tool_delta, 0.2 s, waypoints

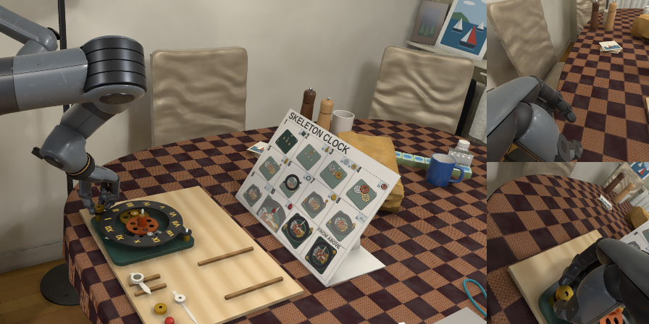R -281 669 1037, 2 100 -1, 55 0 83, 18, tips 16 29 124, 25 63 125, 6 63 125, -13 40 66. L -366 561 1308, 45 84 -29, -40 -11 -91, 13, tips 16 -26 123, 25 -67 125, 6 -43 74, -13 -40 67. Base. Camera 736, 5 44 90, 99 -11 0

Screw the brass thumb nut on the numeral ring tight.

R501502500499500603484t502516495i499491498m500492496r500500495 L500499500500501500501t500500500i499500500m500500500r500500500 B500500500
